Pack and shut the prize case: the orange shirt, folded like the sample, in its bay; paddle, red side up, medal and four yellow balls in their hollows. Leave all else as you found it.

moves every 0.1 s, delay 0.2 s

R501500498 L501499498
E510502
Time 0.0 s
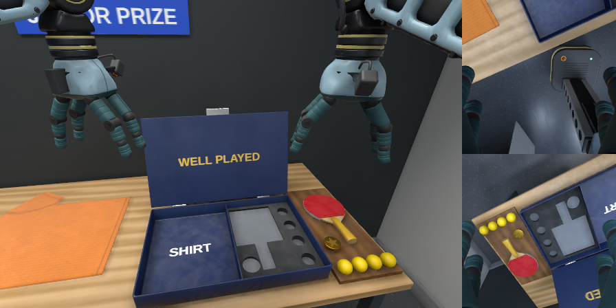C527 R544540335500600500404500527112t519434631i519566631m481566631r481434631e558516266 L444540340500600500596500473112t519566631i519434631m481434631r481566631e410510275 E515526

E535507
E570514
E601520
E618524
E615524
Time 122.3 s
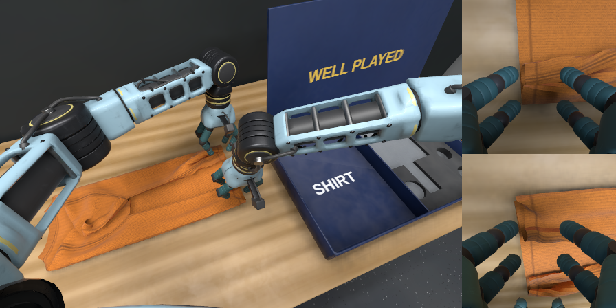C555 R502627315485598513407490466036t519474631i519526631m481526631r481474631e580544294 L491627346496598480406489466036t519526631i519474631m481474631r481526631e436571306 E506554

R500514499 L500515498
R500514499 L500514499e504502500
R500512499 L500512499
R500510499 L500509499
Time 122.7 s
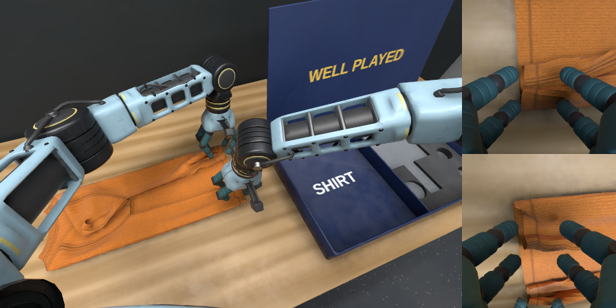C555 R502631315485598513407490466036t519474631i519526631m481526631r481474631e579545294 L491631346496598480406489466036t519526631i519474631m481474631r481526631e436573306 E506554

R500507499 L500507499
R500505499 L500505499
R500504499 L500503499
L500502499
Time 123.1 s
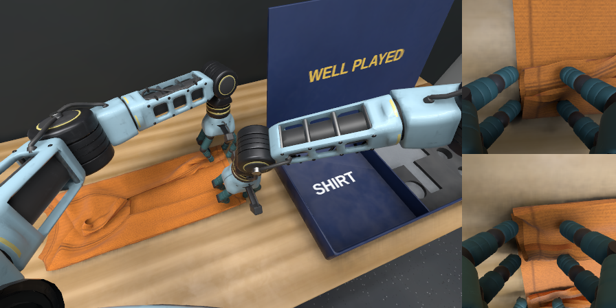C555 R502635315485598513407490466036t519474631i519526631m481526631r481474631e578547295 L491635346496598480406489466036t519526631i519474631m481474631r481526631e437573306 E506554

R500502499 L499502499
R500502499 L499502499
hold
Rt499499501
Lm500498501
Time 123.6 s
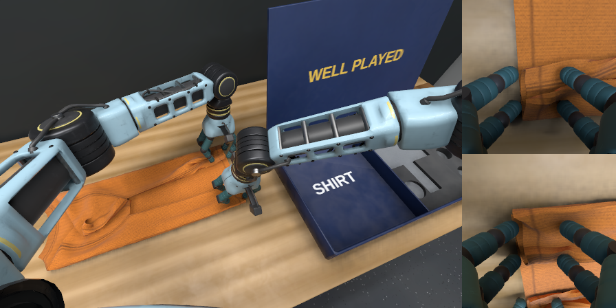C554 R502635315485598513407490466035t518475631i519526631m481526631r481474631e578548295 L491635347496598481406490466036t519526631i519474631m481475630r481526631e437574306 E506554

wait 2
R499502500t500505500i500496500m500495500r500505500 L498502498t500495500i500505500m500504501r500494500
R497502499 L497502498
R496502498i500496500r500505500 L495502497t500495500i500505500
R495501498t501505500i500496500m500495500r500505500 L494502497t500495500i500505500m500505500r500494500
R495501498i500496500r500505500 L494502497t500495500i500505500m500505500r500494500
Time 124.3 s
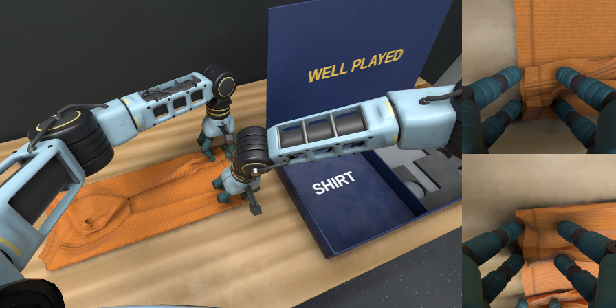C554 R502635315485598513407490466028t518479631i519523631m481522631r481478631e577548295 L490635347497598481406490466027t519521631i519478631m481476631r481521631e436574306 E506554

R495501498t500504500i500496500m500496500r500505500 L494502497t500495500i500505500m500505500r500494500
R496500498t500504500i500496500m500496500r500505500 L494501497t500495500i500505500m500505500r500494500
R496500498t500504500i500496500m500496500r500505500 L495501497t500495500i500505500m500505500r500494500
R496500498t500504500i500496500m500496500r500505500 L495501497t500495500i500505500m500505500r500494500
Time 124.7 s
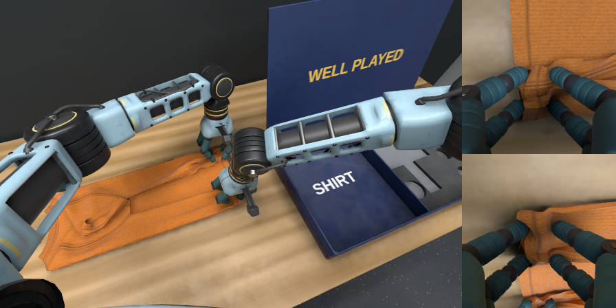C554 R500635314485598513407490466018t518484631i519518631m481517631r481484631e576548296 L489635346496598481406490466015t519515631i519484631m481479631r481515632e434574305 E506554

R496500498t500504500i500496500m500495500r500505500 L495501497t500495500i500505500m500505500r500494500
R496500498t500504500i500496500r500505500 L495501497t500495500i500505500m500505500r500494499
R496500498t500504500i500496500m500495500r500505500 L496501497t500495500i500505500m500505500r500494499
R496500498t500504500i500501500m500495500r500505500 L496501497t500495500i500505500m500505500r500494500
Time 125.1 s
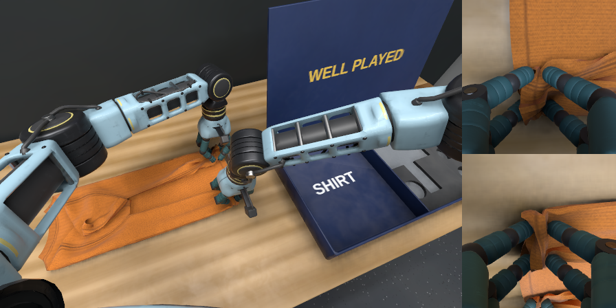C554 R499635314485598513407490466009t518488631i519514631m481513631r481489631e576548296 L488635345496598481406490466004t519509631i519489631m481484631r481509631e433574305 E506554

R497500498t500505500m500495500r500506500 Lt500495500i500505500m500506500r500495500
Rt500505500m500494500r500506500 Lt500494500i500506500m500506500r500494500
Rt500505500m500493499r500507499 Lt500494499i500507499m500507499r500494499
Rt500506500m500492499r500508499 Lt500497499i500503498m500508499r500498499
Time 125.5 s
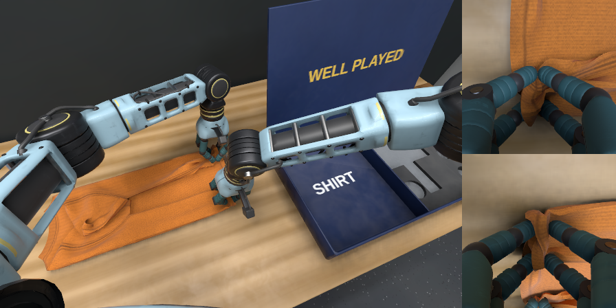C554 R498635314485598513407490466008t518492631i519516631m481510632r481492632e575548296 L487635345496598481406490466000t519506632i519491633m481487632r481505632e432574305 E506554

Rt500506499i500499500m500496498r500504498 Lt500491496i500513494m500512495r500489495
Rt500507496i500490497m500487494r500513494 Lt500480489i500529483m500528485r500473484
Rt500518489i500472487m500470482r500530481 Lt500471481i500542469m500540471r500461469
Rt500525482i500460474m500458468r500541467 Lt500469477i500545463m500543465r500458463
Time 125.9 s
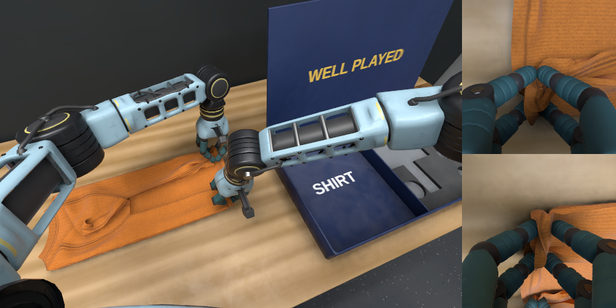C554 R498635314484598513407490466006t518495632i519518631m481510633r481493633e575548296 L487635345496598481406490466000t519505632i519491633m481489633r481506632e432574305 E506554

Rt500527481i500458470m500455463r500544462 Lt500471479
hold
Ri500459471
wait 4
R500497499 L499498499
R499494499 L498495499
R498488498500500499500 L497489499500500499500
R497484497 L496484498500500498500
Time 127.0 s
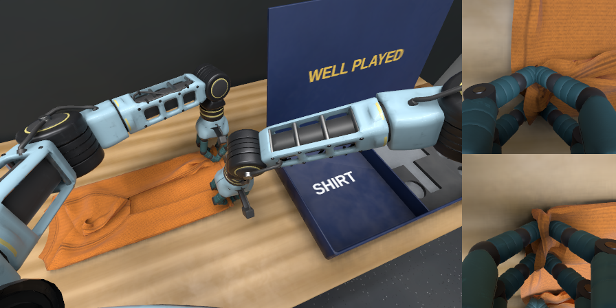C554 R498635314484598513407490466001t518498630i519515631m481509632r481494633e575548296 L487635345496598481406489466000t519502631i519493632m481489632r481505632e432574305 E506554

R496479496501500498500 L495479497
R494477496501500498500 L494477496501500498500
R493476496501500497500 L493476497501500497500
R492477496501500496500 L492476497501500496500
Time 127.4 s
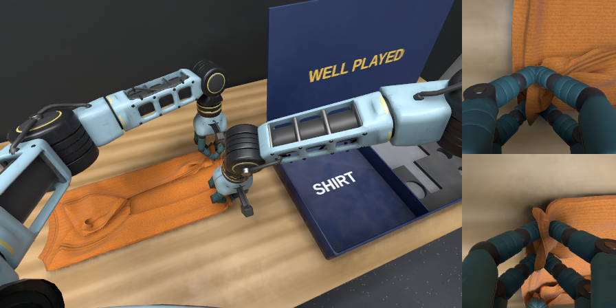C555 R497631313485598513407491466001t518498630i519514631m481509632r481494633e575546296 L486631345497598481406491466000t519502631i519493632m481489632r481505632e429573305 E506554

R491477496502500496500 L491477496501500496500
R490478495502500495500 L489477495501500496500
R488478495502500495500e483484500 L488478494502500496500
R487479494501500495500 L487478494502500495500
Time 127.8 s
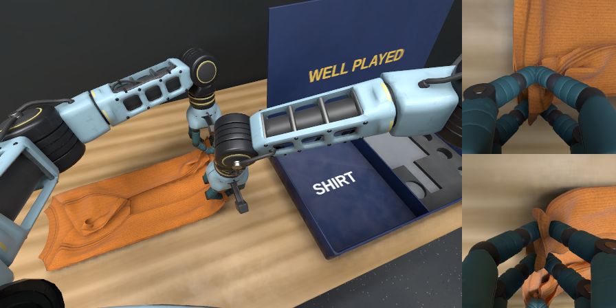C555 R495623312489598515406495466001t518498630i519514631m481509632r481494633e572542296 L484623344501598482406495466000t519502631i519493632m481489632r481505632e424571304 E506554

R486479494501500495500 L486479494501500495500
R485480493502500495500 L485480494501500495500
R485481494502501496500 L485481493501500496500
R486483493502500496500 L486483493501500496500
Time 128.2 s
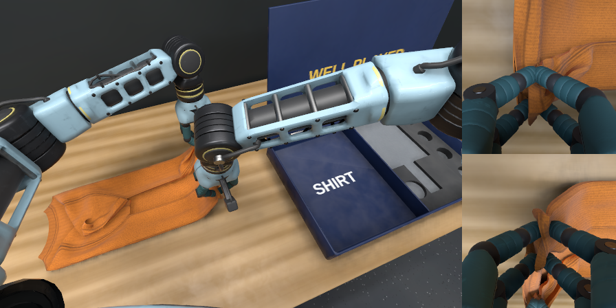C555 R491615310495599516406501465001t518497630i519514631m481509632r481494633e565536296 L479615342507599485406501466000t519502631i519493632m481489632r481505632e416569302 E506554

R488486494501500497500 L488486494501500497500e485494494
R492490495501500497500 L491490495e489494496
R495494497 L495494497500500499500
R498497498
